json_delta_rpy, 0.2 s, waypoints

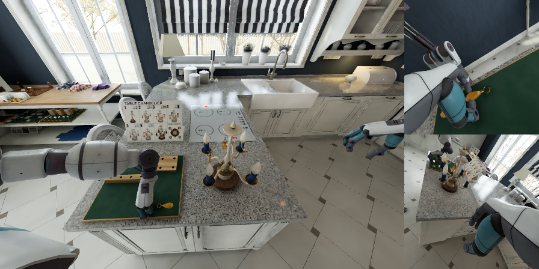R 666 -556 278, 0 0 -100, 38 93 -1, 46, tips 21 25 153, 30 91 154, 6 92 154. L 344 323 19, -1 0 -100, 95 31 0, 11, tips 24 -35 133, 26 -79 135, 9 -55 82. Base. Head 13 40. Camera 128 19 697, 75 17 -64, 22 -98 0

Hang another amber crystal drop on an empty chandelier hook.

{"right": {"position": {"x": -0.1, "y": 0.1, "z": -0.1}, "thumb": {"thumb_x": -0.1, "thumb_y": 0.1, "thumb_z": 0.0}, "index": {"index_x": -0.1, "index_y": -0.7, "index_z": 0.2}}, "left": {"position": {"x": -0.1, "y": 0.0, "z": 15.8}, "grip": 0.00, "thumb": {"thumb_x": 0.2, "thumb_y": -3.3, "thumb_z": -1.3}, "index": {"index_x": 0.5, "index_y": 3.2, "index_z": -1.0}, "middle": {"middle_x": 0.0, "middle_y": -0.5, "middle_z": -2.8}}, "base": {"forward": 0.0, "left": -0.1, "turn_left": 0.0}, "head": {"pan": -0.1, "tilt": 0.0}}
